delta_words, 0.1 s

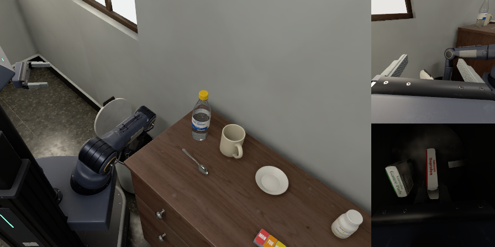R -252 1527 961, 2 100 3, 72 0 -69, 21. L -577 813 990, 98 9 19, 18 12 -98, 110. Camera 1655, 2 75 66, 100 -3 0

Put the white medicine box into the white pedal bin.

R right 0 open 26 L right 0
